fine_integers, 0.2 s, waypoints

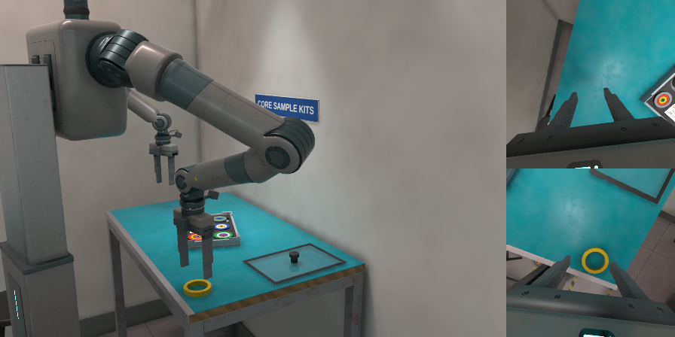R 220 -267 62, 1 0 -100, 3 -100 0, 97. L 541 420 129, 0 0 -100, 26 -97 0, 64. Camera -435 -1243 612, 65 73 -22, 74 -67 -1
21993,-26652,6169,31375,496,114,9747,54080,42008,12906,31131,4067,12,6421

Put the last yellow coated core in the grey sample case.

20998,-28365,5318,31388,363,76,9747,54084,42011,12894,31128,4067,4,6421
